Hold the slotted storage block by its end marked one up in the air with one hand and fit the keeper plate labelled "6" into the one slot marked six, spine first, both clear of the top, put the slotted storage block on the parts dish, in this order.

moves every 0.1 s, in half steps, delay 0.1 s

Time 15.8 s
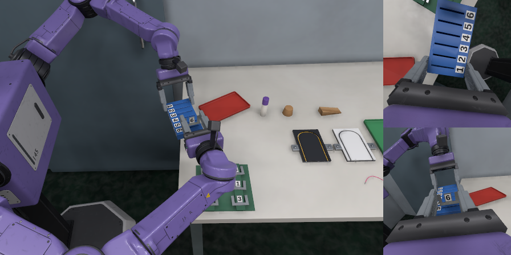C546 R499639391470502595595501530047e450636285 L488655418512591461405500469081e412591485

R496500502504500500500
hold
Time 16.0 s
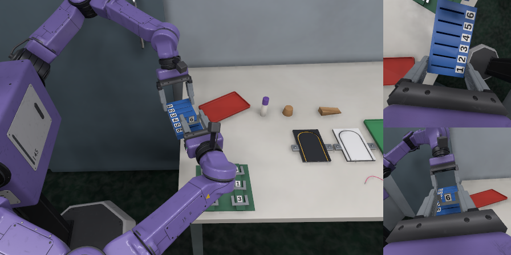C546 R498639391470500595595500530047e450639286 L487655418512591461405500469081e412591485

hold
R500498500
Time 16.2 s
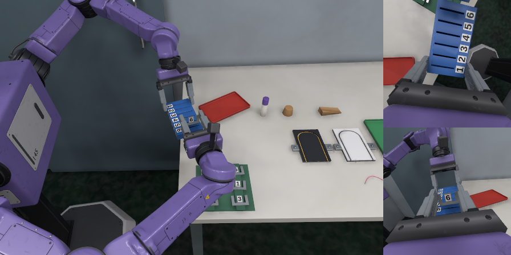C546 R498640391470499595595500530047e450639286 L487655418512591462405500469081e412591485

hold
R500500500
R497506504
R498514508
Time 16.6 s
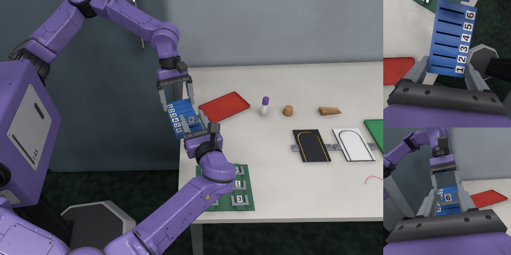C546 R498640391470499595595500530047e450639286 L487655418512591461405500469081e412591485

R497518511
R498520510
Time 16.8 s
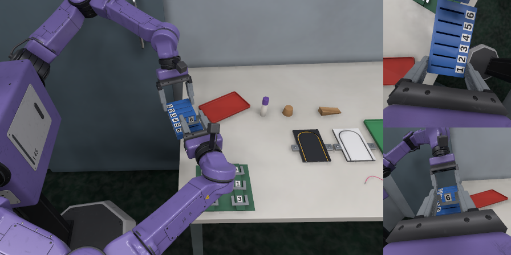C546 R498641392470499595595500530047e450640286 L487655418512591462405500469081e412591485

R499520507
R499518503500498500500
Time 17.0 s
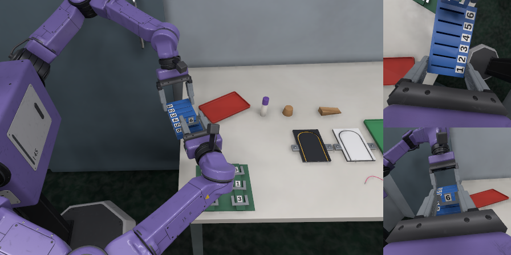C546 R498642393470499595595500530047e450640287 L487655418512591461405500469081e412591485

R498514501
R498510501
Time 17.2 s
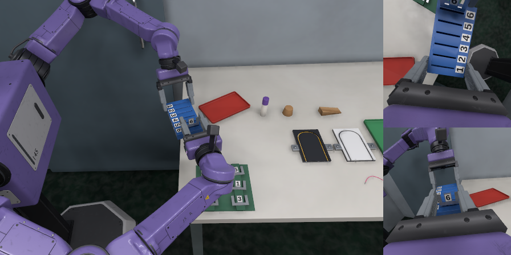C546 R498644393470499595595500530047e450641288 L487655418512591462405500469081e412591485

hold
R499504503
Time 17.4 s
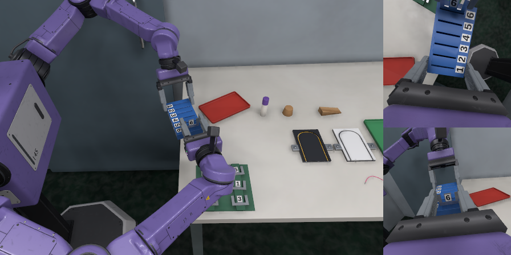C546 R498645393469499595595500531047e450641288 L488655418512591462405500469081e412591485

R499502503
R497502504
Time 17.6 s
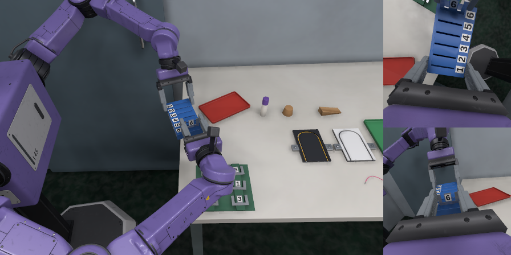C546 R498645394469499595595500531047e450641288 L487655418512591462405500469081e412591485

R498504501
R498506501
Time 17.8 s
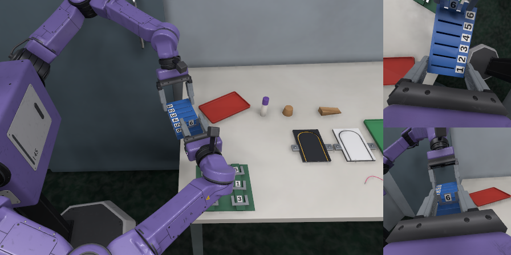C546 R498645394469499595595500531047e450641288 L487655418512592462405500469081e412591485

R499506498
hold
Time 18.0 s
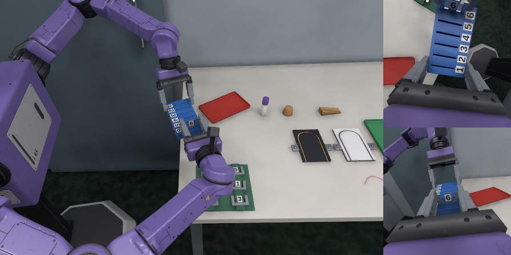C546 R498646394469499595595500531047e450642288 L487655418512592462405500469081e412591485

hold
hold
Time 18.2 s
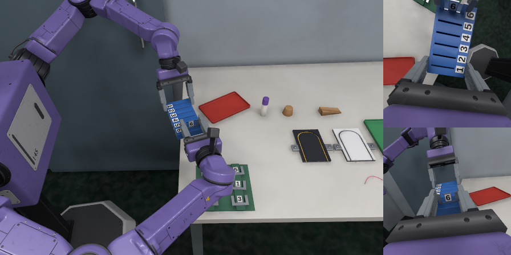C546 R498646394469499595595500531047e450642288 L487655418512591462405500469081e412591485

R498504501
R498510501501500502500
R498514501
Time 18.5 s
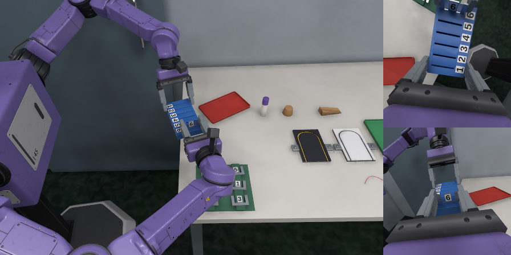C546 R498647394469499595595500531047e450642288 L487655418512592462405500469081e412591485

R498514501
R500510500
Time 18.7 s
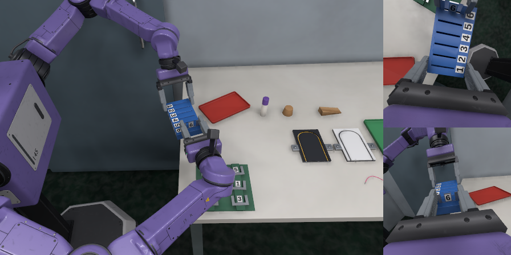C546 R498648394469499595595501531047e450643288 L487655418512592462405500469081e412591485

hold
hold
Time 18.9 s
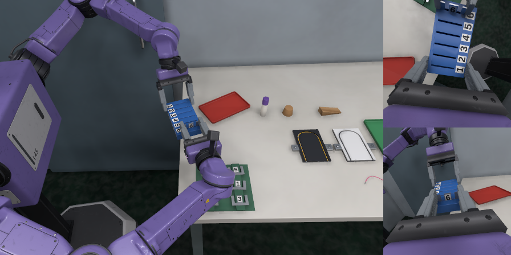C546 R498649394469499595595501531047e450643289 L487655418512592462405500469081e412590485

hold
R498502501500502500523
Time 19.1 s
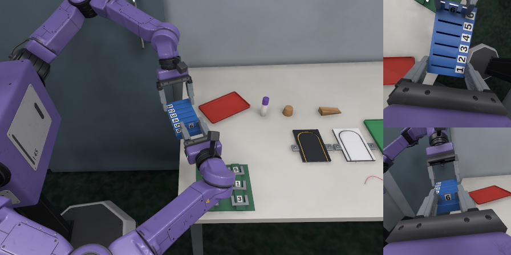C546 R498649394469499595595501531047e450643289 L488655418512592462405500469081e412590485

hold
hold
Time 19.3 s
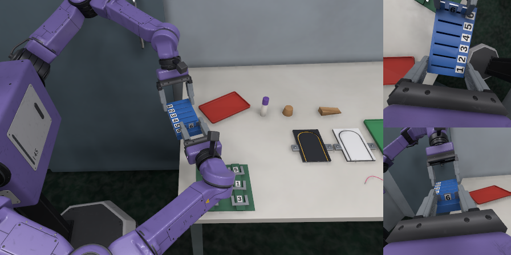C546 R498649394470499595595501530070e449643288 L488655418512592462405500469081e412591485

R500498500
R501498497
R503498489
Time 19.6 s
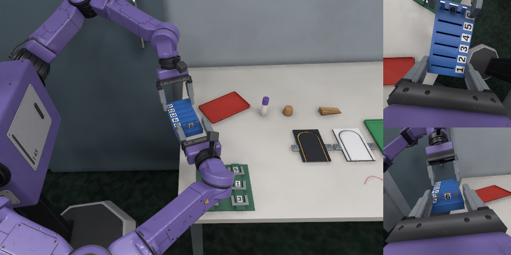C546 R498649394470498595595501530070e449643288 L487655418512591461405500469081e412591485

R507496476
R513496461
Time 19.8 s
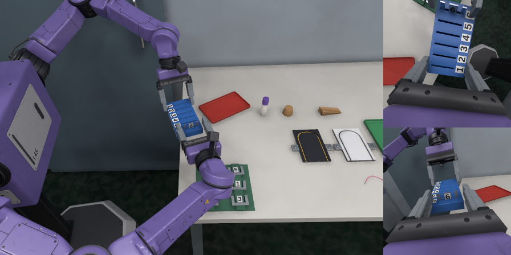C546 R498649393470499595595501530070e449643288 L487655418512591461405500469081e412591485

R518494448 L501498502
R522486431 L508498507499490498500
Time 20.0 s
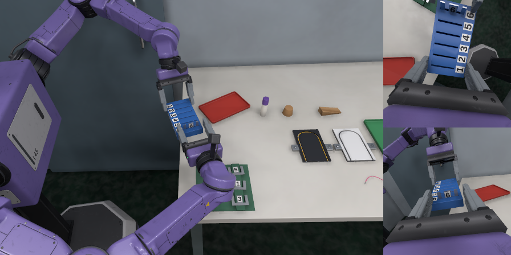C546 R499649390470499595595501530070e449643286 L487655418512591462405500469081e412591485

R525478419 L518498513499476498500
R524470417 L529498521499464498500
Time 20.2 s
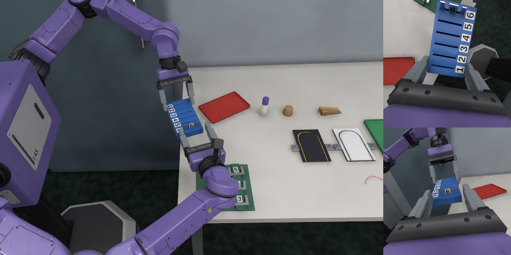C546 R501648384470499595595501530070e448641284 L488655419513591462406500467081e412591485

R523468424 L535498527497456499500
R518470441 L540500533497452499500
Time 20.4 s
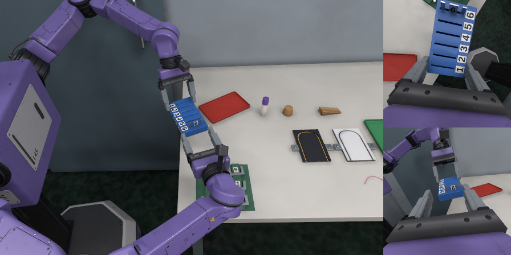C546 R503646379470499595595501530070e448641282 L490655420516591463409500460081e411590485

R513476457 L541502535498450501500
R507484476 L543504534500450500500
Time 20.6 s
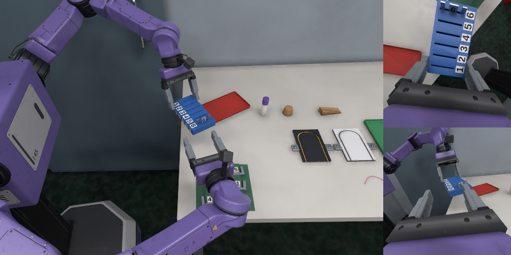C546 R505643372470498595595501530070e447639280 L494655423523591466417500445081e411590485

L543504534500448500500e507482483
L543504534499448498500
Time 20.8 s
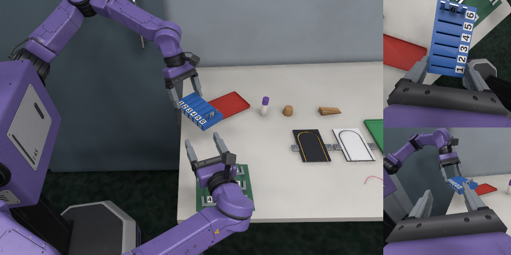C546 R505642370470499595595501530070e447638280 L498656426527592470426500433081e412589484

L541506535499450498500
L541508535499450498500
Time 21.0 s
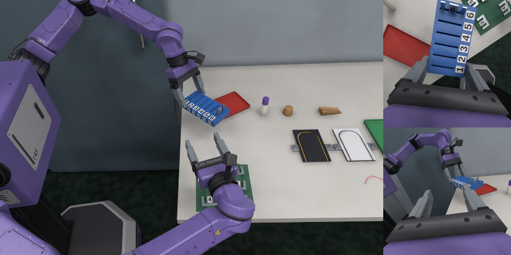C546 R505641370470498595595501530070e447638280 L501656428531592474437499423081e413587482

L538512534499450498500
L538514534499450498500
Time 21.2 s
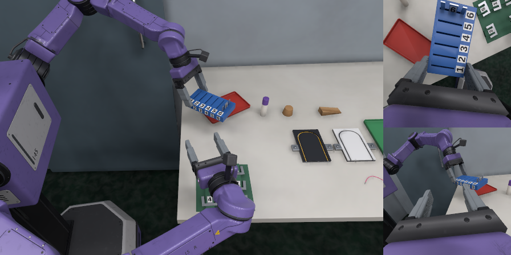C546 R505641370470499595595501530070e447638280 L505657431534592479449499414081e414586480

L537516532501450497500
L536520533501450497500
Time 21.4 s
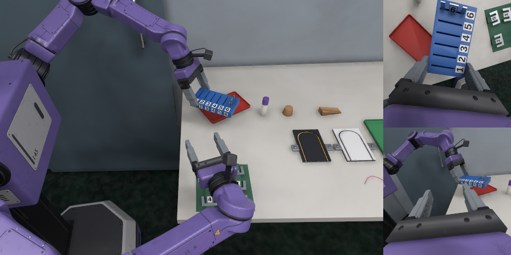C546 R505641370470499595595501530070e447638280 L508658434537591484462499408081e415586478

L535524531501450497500
L531528529499450498500
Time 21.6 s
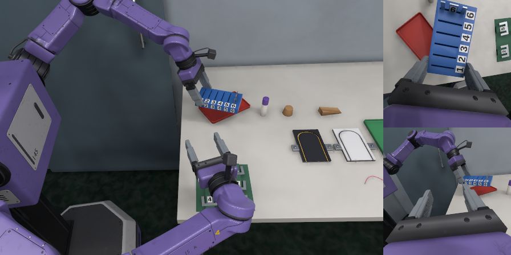C546 R505641370470499595595501530070e447638280 L511660437539591490475500403081e417586476

L528530528499450498500
L525534525499450498500
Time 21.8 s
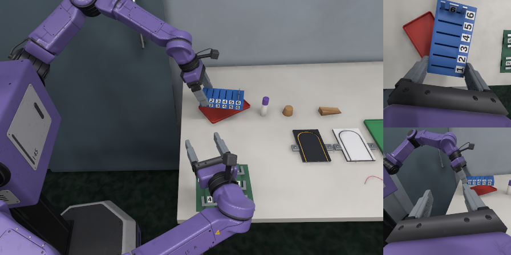C546 R505641370470499595595501530070e447638280 L514663439540591496490500401081e419586473

L521538523500450500500
L517542518500448500500
